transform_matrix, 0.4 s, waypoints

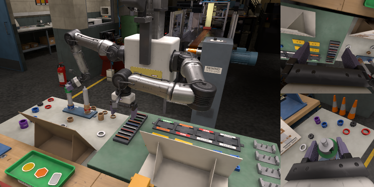R 63 -689 216, 69 -58 -44, -64 -77 0, 52. L 446 44 388, 0 0 -100, 0 -100 0, 94. Base. Camera 1111 426 865, -82 -37 -44, -42 91 2
right matrix: 0.337 -0.641 0.690 0.063 -0.279 -0.768 -0.577 -0.689 0.899 0.002 -0.438 0.216; gripper: 0.052
left matrix: 1.000 0.001 0.000 0.446 0.001 -1.000 -0.002 0.044 0.000 0.002 -1.000 0.388; gripper: 0.094
base: 0.000 0.000 0.000

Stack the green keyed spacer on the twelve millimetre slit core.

right matrix: 0.335 -0.647 0.685 0.063 -0.282 -0.762 -0.583 -0.689 0.899 0.002 -0.438 0.128; gripper: 0.042
left matrix: 1.000 0.000 0.000 0.446 0.000 -1.000 -0.002 0.044 0.000 0.002 -1.000 0.388
